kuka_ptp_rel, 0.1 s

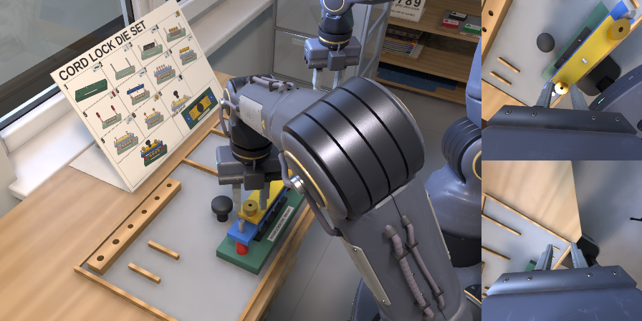R joints -22 9 -31 105 -17 65 52, 392 -307 161, 0 0 -100, -81 -59 0, 35. L joints -17 26 16 105 -27 64 -9, 396 61 135, 0 0 -100, -82 -57 0, 35. Torso joints 424. Base. Camera 147 561 740, 35 -65 -67, -88 -47 0

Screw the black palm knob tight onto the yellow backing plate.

L: PTP_REL {A1 -0.37, A2 -0.09, A3 -0.19, A4 -0.82, A5 0.37, A6 0.87, A7 1.17}
L: GRIP(56.9)
